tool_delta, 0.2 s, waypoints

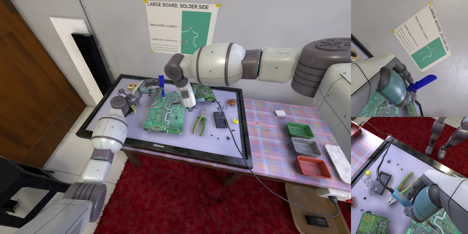R 101 555 555, 32 75 58, 6 60 -80, 13, tips 21 42 152, 30 75 154, 7 75 155. L -89 529 646, 100 0 8, 8 0 -100, 22, tips 22 -35 153, 30 -81 155, 6 -75 155. Base. Head 0 52. Camera 1314, 0 78 62, 100 0 0

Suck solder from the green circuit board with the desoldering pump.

R473491515501500499487t504529488i498481493m500489495 L484497500501501501485t501496499i500502499m500501499 B500500500
